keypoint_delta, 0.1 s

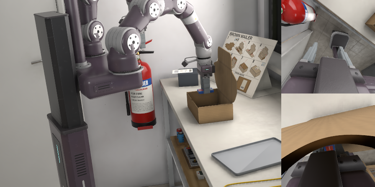R 245 581 1811, 0 100 0, 9 0 -100, 39. L -45 390 2055, 1 100 0, 43 0 -90, 70. Base. Camera 676, -3 30 95, 100 10 0

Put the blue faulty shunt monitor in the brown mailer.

R500537500501500494500500505 L500500500 B500500500
